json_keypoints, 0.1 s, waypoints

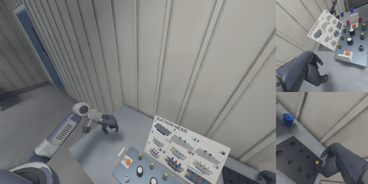R 443 -607 58, 0 0 -100, 99 -17 0, 16, tips 15 25 124, 15 69 126, 7 43 74, -10 40 66, -21 39 59. L 423 272 242, 0 0 -100, -50 87 0, 22, tips 15 -21 124, 15 -73 125, 6 -43 74, -10 -40 66, -21 -39 60. Base. Camera 120 21 766, 82 21 -54, 25 -97 0
{"right": {"points": [442.9, -607.7, 178.5, 424.8, -604.3, 58.5, 460.7, -610.5, 58.4], "thumb": [15.3, 24.7, 124.1], "index": [15.3, 69.1, 125.6], "middle": [6.7, 43.2, 73.9], "ring": [-9.6, 40.4, 65.7], "little": [-21.4, 39.1, 59.2]}, "left": {"points": [422.6, 271.6, 362.3, 412.4, 289.8, 242.3, 433.3, 253.6, 242.3], "thumb": [15.4, -21.2, 124.5], "index": [14.8, -72.9, 125.4], "middle": [6.2, -43.3, 74.0], "ring": [-9.9, -40.0, 66.1], "little": [-21.1, -38.8, 59.6]}, "base": [0.0, 0.0, 0.000]}

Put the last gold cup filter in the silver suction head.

{"right": {"points": [443.3, -606.9, 173.5, 425.5, -603.6, 53.4, 461.7, -610.4, 53.5], "thumb": [15.4, 23.9, 124.1], "index": [15.1, 68.7, 125.5], "middle": [6.6, 43.6, 73.3], "ring": [-9.6, 40.5, 65.8], "little": [-21.2, 39.1, 59.3]}, "left": {"points": [422.0, 273.2, 362.1, 412.3, 290.8, 242.0, 433.1, 254.7, 242.2], "thumb": [15.3, -21.3, 124.4], "index": [14.7, -73.4, 125.3], "middle": [6.1, -43.5, 74.3], "ring": [-9.9, -40.0, 65.6], "little": [-20.7, -38.9, 59.8]}}
